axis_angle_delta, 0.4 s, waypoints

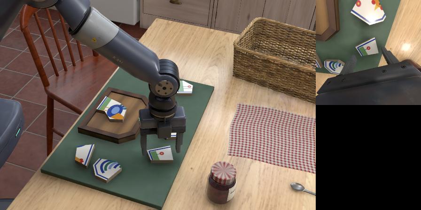R 562 110 55, 1 0 -100, 95 32 1, 77. Base. Camera 681 -682 849, -13 77 -63, 98 19 3

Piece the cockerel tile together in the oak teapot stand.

position: -0.1 0.1 -2.0
base: 0.0 0.0 0.0
